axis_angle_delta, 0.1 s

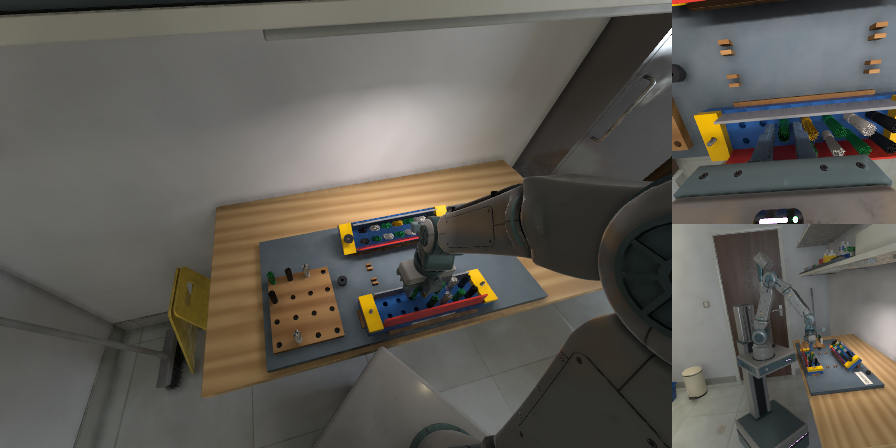R 319 225 84, 0 0 -100, 80 -60 0, 26. Base. Head 40 50. Camera -18 200 671, 49 41 -77, 64 -77 0

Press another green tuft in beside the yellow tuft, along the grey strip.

position: 0.0 0.0 0.0; rotation: -0.65 0.76 0.06 0.2; gripper: 3.1
base: 0.0 0.0 0.0
